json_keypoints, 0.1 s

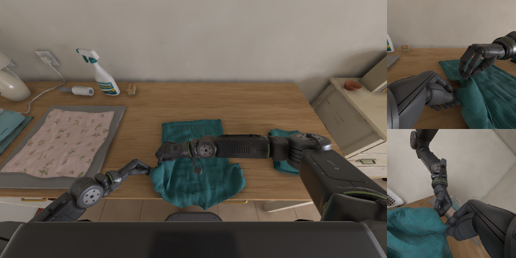R 349 131 876, 0 57 -82, 0 82 57, 0, tips 11 33 104, 19 41 105, 3 42 106, -11 38 102, -23 40 92. L 310 179 852, 0 -70 -71, -100 -1 0, 0, tips 13 -40 104, 20 -48 107, 4 -32 100, -11 -39 102, -23 -40 92. Base. Head 0 54. Camera 125 1 1403, 58 0 -81, 0 -100 0
{"right": {"points": [348.3, 63.2, 974.8, 348.6, 123.2, 870.4, 348.7, 139.7, 881.8], "thumb": [11.1, 33.5, 104.5], "index": [18.7, 41.3, 105.3], "middle": [3.0, 42.0, 105.7], "ring": [-10.8, 38.2, 101.8], "little": [-22.8, 40.0, 92.1]}, "left": {"points": [309.6, 263.1, 937.0, 300.0, 178.8, 851.5, 320.0, 178.9, 851.5], "thumb": [12.7, -40.5, 104.3], "index": [19.8, -47.6, 107.0], "middle": [4.2, -31.6, 100.4], "ring": [-10.6, -38.5, 102.3], "little": [-23.4, -40.0, 91.7]}, "base": [0.0, 0.0, 0.000], "head": [-0.002, 0.950]}

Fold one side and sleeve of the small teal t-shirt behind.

{"right": {"points": [349.4, 67.8, 973.1, 349.7, 127.9, 868.7, 349.7, 144.3, 880.1], "thumb": [18.3, 69.6, 82.6], "index": [14.3, 19.5, 93.3], "middle": [4.5, 30.2, 98.9], "ring": [-10.8, 38.0, 101.7], "little": [-23.6, 40.8, 92.0]}, "left": {"points": [309.4, 265.7, 937.4, 299.9, 181.5, 851.9, 319.9, 181.6, 851.9], "thumb": [18.2, -76.4, 82.1], "index": [14.6, -19.6, 94.1], "middle": [4.8, -30.8, 99.8], "ring": [-10.6, -39.0, 102.2], "little": [-23.3, -40.0, 91.7]}}
